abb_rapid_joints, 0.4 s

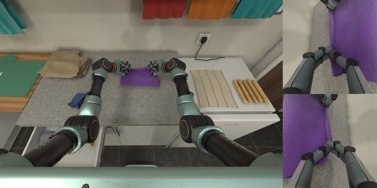R joints 34 -7 62 27 -56 -17, 729 -59 230, 59 49 -64, 73 0 68, 0, tips 0 -6 146, 12 -1 145, -12 9 147. L joints 33 -5 62 29 -57 -18, 730 86 227, 59 -48 -65, -74 0 -68, 0, tips 0 5 145, 12 -1 145, -12 -8 147. Torso joints 840. Base. Head 0 56. Camera 126 0 829, 55 0 -83, 0 -100 0
T_ROB_R: MoveAbsJ [33.7,-7.3,61.5,27.3,-56.1,-17.3], vmax, fine, tool0;
T_ROB_R: g_MoveTo 0.0;
T_ROB_R: Set_thumb [0.0,-5.7,145.7];
T_ROB_R: Set_index [11.5,-1.2,144.9];
T_ROB_R: Set_middle [-11.5,8.7,147.3];
T_ROB_L: MoveAbsJ [33.3,-4.5,62.3,29.4,-57.0,-18.0], vmax, fine, tool0;
T_ROB_L: g_MoveTo 0.0;
T_ROB_L: Set_thumb [0.0,5.4,145.4];
T_ROB_L: Set_index [11.5,-1.2,144.9];
T_ROB_L: Set_middle [-11.5,-7.8,146.8];
Set_torso [840.1];
Set_base [0.0,0.0,0.0];
Set_head [0.0,56.1];

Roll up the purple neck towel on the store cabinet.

T_ROB_R: MoveAbsJ [34.4,-6.8,55.8,29.8,-50.3,-21.5], vmax, fine, tool0;
T_ROB_R: Set_thumb [0.0,11.6,136.4];
T_ROB_R: Set_index [11.5,-9.9,140.7];
T_ROB_R: Set_middle [-11.5,-6.0,141.1];
T_ROB_L: MoveAbsJ [33.5,-4.7,57.8,30.6,-51.3,-21.5], vmax, fine, tool0;
T_ROB_L: Set_thumb [0.0,-10.5,136.6];
T_ROB_L: Set_index [11.5,7.1,140.6];
T_ROB_L: Set_middle [-11.5,6.4,140.6];
Set_base [-0.1,0.0,0.0];
